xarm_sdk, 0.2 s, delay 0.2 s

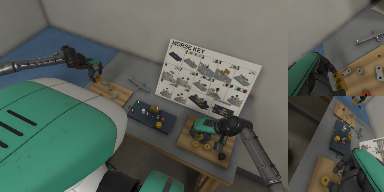R 431 -240 77, 0 0 -100, 23 97 0, 10, tips 16 29 124, 15 65 125, 6 43 74, -10 40 66, -21 39 59. L 511 313 120, 0 0 -100, -100 -3 0, 23, tips 15 -20 124, 14 -73 125, 6 -45 63, -10 -43 56, -22 -42 51. Base. Camera -45 -220 849, 58 28 -77, 44 -90 1
right.set_servo_cartesian([430.6, -239.6, 77.2, -179.9, 0.1, 166.6])
right.set_gripper_position(93)
right.move_thumb(15.6, 28.8, 123.8)
right.move_index(15.5, 65.4, 125.3)
right.move_middle(6.1, 43.2, 74.1)
right.move_ring(-10.1, 40.3, 65.9)
right.move_little(-21.5, 39.3, 59.2)
left.set_servo_cartesian([510.8, 312.9, 120.2, -180.0, 0.1, -88.3])
left.set_gripper_position(207)
left.move_thumb(15.2, -20.4, 124.2)
left.move_index(14.0, -72.8, 125.1)
left.move_middle(6.4, -44.9, 62.6)
left.move_ring(-10.4, -42.9, 55.6)
left.move_little(-21.8, -41.7, 50.6)
base.move(0.0, 0.0, 0.0)

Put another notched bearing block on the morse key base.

right.set_servo_cartesian([430.7, -239.7, 77.0, -179.9, 0.1, 166.6])
right.set_gripper_position(94)
right.move_thumb(15.4, 28.6, 123.9)
right.move_index(15.4, 65.0, 124.9)
right.move_middle(6.0, 43.3, 74.3)
right.move_ring(-10.2, 40.3, 65.1)
right.move_little(-21.2, 39.1, 58.7)
left.set_servo_cartesian([503.1, 264.1, 122.8, -180.0, 0.2, -104.1])
left.set_gripper_position(75)
left.move_thumb(17.2, -50.9, 114.4)
left.move_index(19.1, -41.9, 115.1)
left.move_middle(6.4, -45.0, 62.5)
left.move_ring(-10.6, -43.2, 55.4)
left.move_little(-21.4, -41.6, 50.5)
base.move(0.1, 0.2, 0.0)
